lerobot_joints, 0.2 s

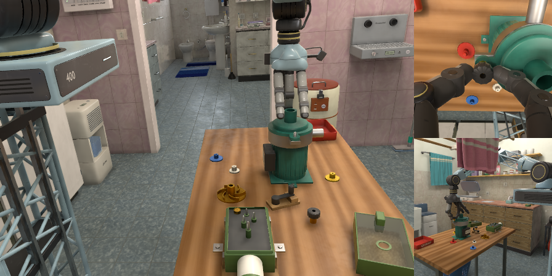R joints 19 65 61 107 -71 57 169, 643 260 190, 0 0 -100, -5 -100 0, 22, tips 0 -24 176, 30 126 156, 0 21 180, -30 126 156. Torso joints 677. Base. Camera 486 -658 488, -9 92 -39, 100 6 -7
{"j1.pos": 18.7, "j2.pos": 65.5, "j3.pos": 61.1, "j4.pos": 106.9, "j5.pos": -71.1, "j6.pos": 57.5, "j7.pos": 168.9, "grip.pos": 14, "thumb_x.pos": 0.0, "thumb_y.pos": -24.0, "thumb_z.pos": 176.2, "index_x.pos": 30.3, "index_y.pos": 125.9, "index_z.pos": 155.7, "middle_x.pos": 0.0, "middle_y.pos": 21.0, "middle_z.pos": 179.6, "ring_x.pos": -30.3, "ring_y.pos": 126.0, "ring_z.pos": 155.6, "t1.pos": 677.2, "forward.pos": 0.0, "left.pos": 0.0, "turn_left.pos": 0.0}

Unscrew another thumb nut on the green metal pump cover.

{"j1.pos": 19.6, "j2.pos": 67.2, "j3.pos": 63.1, "j4.pos": 107.0, "j5.pos": -73.3, "j6.pos": 59.3, "j7.pos": 149.6, "grip.pos": 4, "thumb_x.pos": 0.0, "thumb_y.pos": -12.6, "thumb_z.pos": 171.9, "index_x.pos": 30.3, "index_y.pos": 125.7, "index_z.pos": 155.9, "middle_x.pos": 0.0, "middle_y.pos": -1.6, "middle_z.pos": 170.9, "ring_x.pos": -30.3, "ring_y.pos": 126.1, "ring_z.pos": 155.5, "t1.pos": 677.5, "forward.pos": 0.0, "left.pos": 0.0, "turn_left.pos": 0.0}
